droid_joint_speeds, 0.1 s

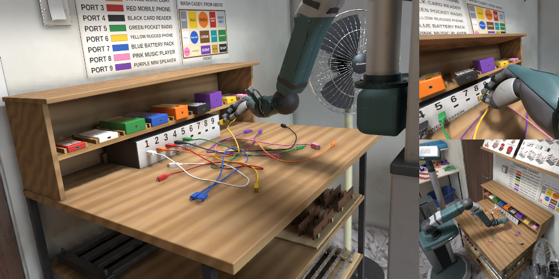R joints -75 63 92 -50 57, 218 712 875, -30 79 -53, 83 49 26, 0, tips 17 40 123, 23 53 125, 6 57 125. Torso joints 645. Base. Camera -750 7 1117, 75 61 -25, 61 -79 -8

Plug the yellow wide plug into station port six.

[-0.01, -0.01, 0.01, -0.01, -0.01, 1.00, 0.000, 0.000, 0.000, 0.000, 0.000, 0.000, 0.000, 0.000, 0.000, 0.000, -0.024, 0.000, 0.00]
